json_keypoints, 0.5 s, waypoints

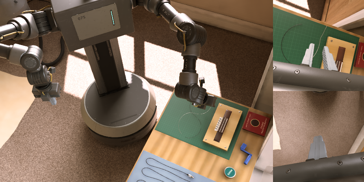R 420 -300 1035, 0 0 -100, 34 94 0, 0. L 575 398 843, -19 43 -88, 68 71 20, 22. Camera 1334 -68 2315, -54 9 -84, 31 95 -10
{"right": {"points": [420.3, -299.6, 1154.9, 416.6, -309.3, 1034.9, 423.4, -290.5, 1034.8]}, "left": {"points": [597.9, 346.3, 948.7, 589.1, 413.5, 847.4, 560.4, 383.4, 838.8]}}

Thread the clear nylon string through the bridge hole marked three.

{"right": {"points": [420.1, -299.5, 1154.9, 416.3, -309.2, 1034.9, 423.3, -290.2, 1034.8]}, "left": {"points": [598.6, 343.2, 919.4, 590.2, 420.2, 825.3, 561.0, 391.4, 814.0]}}
